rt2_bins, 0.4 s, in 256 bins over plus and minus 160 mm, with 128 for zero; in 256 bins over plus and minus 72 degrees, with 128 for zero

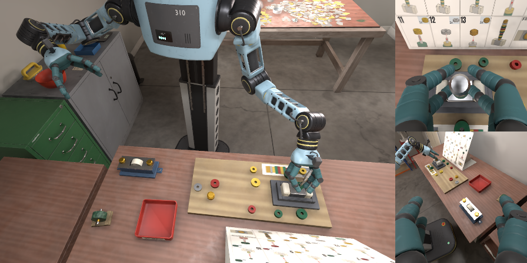R 388 -236 383, 24 80 -55, 92 -37 -12, 112, tips 19 -66 131, 19 66 131, -19 66 131, -19 -66 131. L 397 545 114, 64 15 -75, 23 -97 0, 18, tips 19 17 131, 19 -17 131, -19 -19 131, -19 18 131. Base. Camera 784 346 775, -59 -26 -76, -34 94 -6

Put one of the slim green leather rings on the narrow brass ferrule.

0 128 128 128 128 128 128 0 128 128 128 128 128 128 128 128 128 128 128 128 125 125 130 128 128 128 105 128 149 128 128 107 128 128 102 130 128 155 130 128 128 128
